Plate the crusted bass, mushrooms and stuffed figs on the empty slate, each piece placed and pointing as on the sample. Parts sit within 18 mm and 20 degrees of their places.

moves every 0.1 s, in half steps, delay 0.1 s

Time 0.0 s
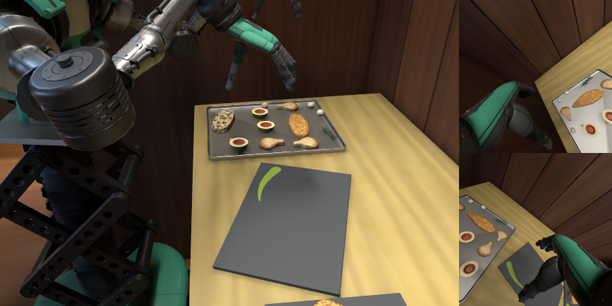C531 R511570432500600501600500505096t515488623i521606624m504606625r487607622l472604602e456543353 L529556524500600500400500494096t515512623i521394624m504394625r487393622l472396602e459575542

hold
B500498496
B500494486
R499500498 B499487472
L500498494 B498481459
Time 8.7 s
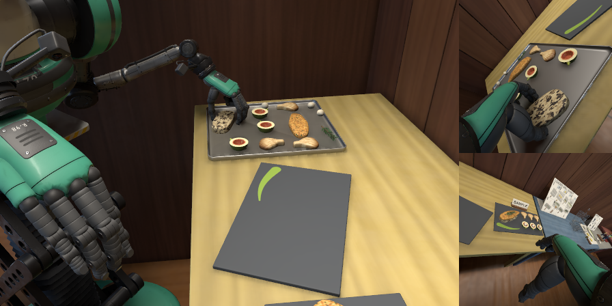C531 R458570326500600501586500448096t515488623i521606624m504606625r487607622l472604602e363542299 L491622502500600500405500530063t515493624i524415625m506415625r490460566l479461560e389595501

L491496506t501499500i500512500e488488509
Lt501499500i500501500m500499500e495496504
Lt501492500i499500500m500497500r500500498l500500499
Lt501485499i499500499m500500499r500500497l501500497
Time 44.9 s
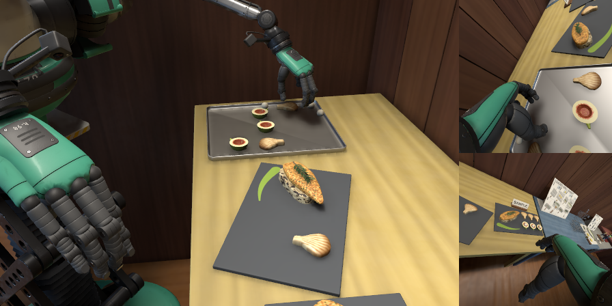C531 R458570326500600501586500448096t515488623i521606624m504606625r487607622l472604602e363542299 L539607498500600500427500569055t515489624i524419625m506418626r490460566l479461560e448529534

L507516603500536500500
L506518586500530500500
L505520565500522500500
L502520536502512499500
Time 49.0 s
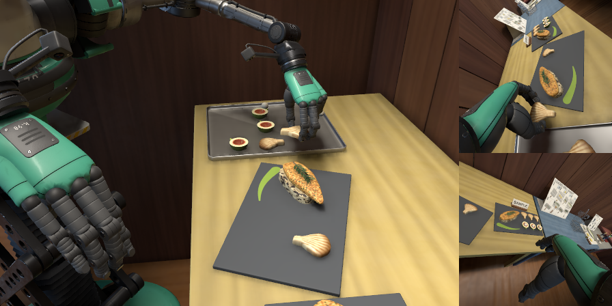C531 R458570326500600500586500448096t515488623i521606624m504606625r487607622l472604602e363542299 L534604442500600500462500592039t516481624i523427625m506427625r490458556l478458551e468542522

L489498386499506498500
L489498386499506498500
L489500386500508500500
L489500386499508498500
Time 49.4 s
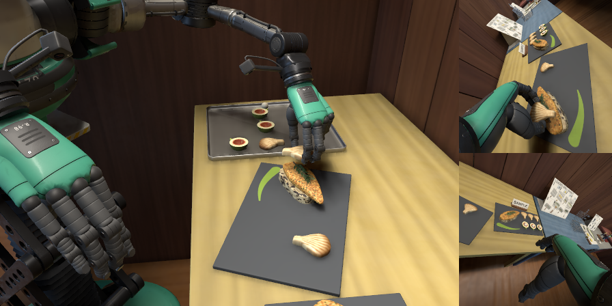C531 R458570326500600501586500448096t515488623i521606624m504606625r487607622l472604602e363542299 L532604415499600500466500594039t516481624i523427625m506427625r490458556l478458551e481548505

L489502386499506498500t499490498i500505499r500499499
L489504386499506498500
L489504388500506500500
L489506388500506500500e523508402
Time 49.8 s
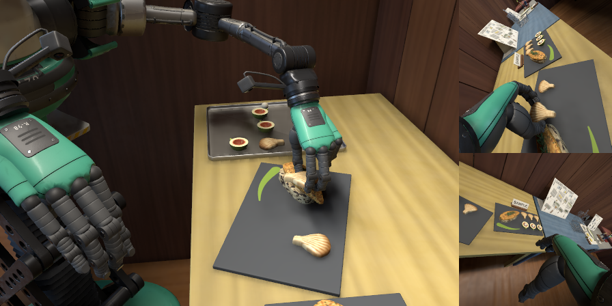C531 R458570326500600500586500448096t515488623i521606624m504606625r487607622l472604602e363542299 L531605394500600500471500596039t515481624i524427625m506427625r490457556l478458551e487551492

L491510387499506498500e516506401
L489518388499506498500t501490499e508510397
L490528394499506498500e499516397
L492532411499506498500e492514411
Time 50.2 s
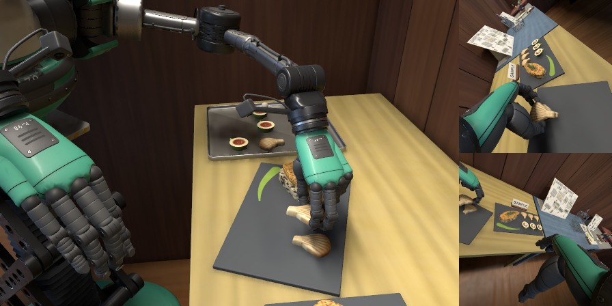C531 R458570326500600500586500448096t515488623i521606624m504606625r487607622l472604602e363542299 L529608368499600501475499597039t514481624i524427625m506427625r490457555l478458551e490554465

L495532433
L497528465
L500522489
hold
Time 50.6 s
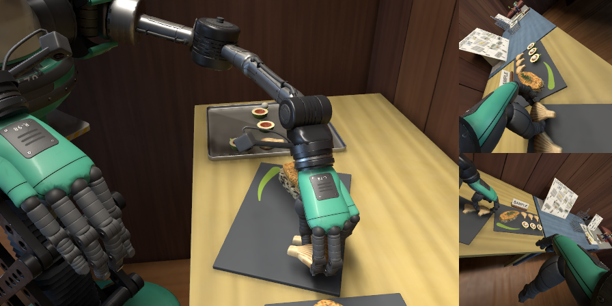C531 R458570326500600501586500448096t515488623i521606624m504606625r487607622l472604602e363542299 L528613356499600501477499597039t515481624i524427625m506427625r490457555l478458551e489556455

Lt502489498
hold
L500500500
hold
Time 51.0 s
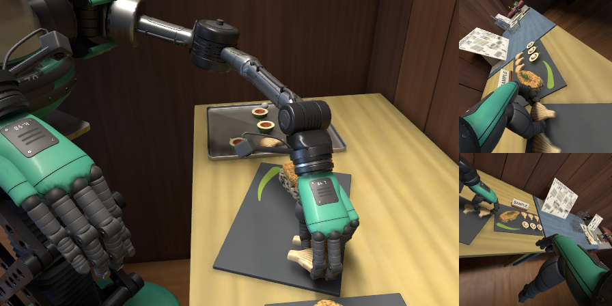C531 R458570326500600501586500448096t515488623i521606624m504606625r487607622l472604602e363542299 L528615356500600500477500597039t516481624i524427625m506427625r490457555l478458551e489557455

hold
L499514498500508500500
L501526497500514500500t500492499i499504499m500504499
L499530498t500497500i500501500m500501500
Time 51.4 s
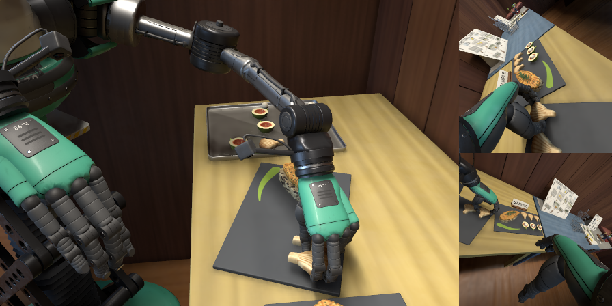C531 R458570326500600501586500448096t515488623i521606624m504606625r487607622l472604602e363542299 L528617356500600500481500598039t516481624i524427625m506427625r490457555l478458551e489557455

L499522498t500501500i500499500m500499500
L500510500t500501500i500499500m500499500
Lt500502500i500498500m500498500
Lt500502500i500498500m500498500
